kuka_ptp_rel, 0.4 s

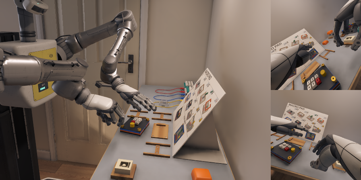R joints 82 77 -79 144 -141 67 -67, 497 -163 103, 23 33 -92, 97 -12 20, 30, tips 15 28 134, 26 74 135, 7 74 135, -11 44 71. L joints 112 38 -106 124 -150 57 -61, 551 -42 85, 26 -22 -94, -86 38 -33, 37, tips 30 -101 105, 28 -150 110, 5 -159 117, -18 -148 113. Torso joints 653. Base. Camera 708 -917 481, -16 94 -30, 98 18 2

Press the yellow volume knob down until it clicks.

R: GRIP(29.4)
L: GRIP(0.0)
L: SET_thumb({thumb_x -5.5, thumb_y 39.8, thumb_z -9.9})
L: SET_index({index_x -11.0, index_y 85.4, index_z 30.0})
L: SET_middle({middle_x 0.8, middle_y 106.7, middle_z -10.8})
L: SET_ring({ring_x 5.1, ring_y 91.4, ring_z -1.3})
